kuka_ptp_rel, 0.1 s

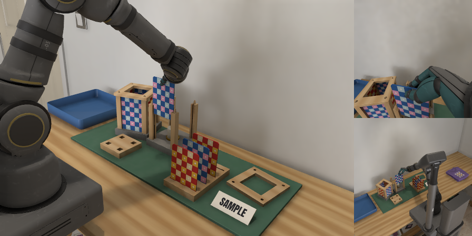R joints 5 18 -10 111 -95 -47 128, 541 50 248, 5 76 -65, 100 -9 -2, 0, tips 13 32 104, 18 43 106, 4 45 105. Torso joints 574. Base. Camera -167 -582 559, 71 58 -41, 64 -77 3

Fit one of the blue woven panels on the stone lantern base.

PTP_REL {A1 0.22, A2 1.12, A3 0.22, A4 0.21, A5 1.32, A6 0.08, A7 -1.78}
GRIP(0.5)
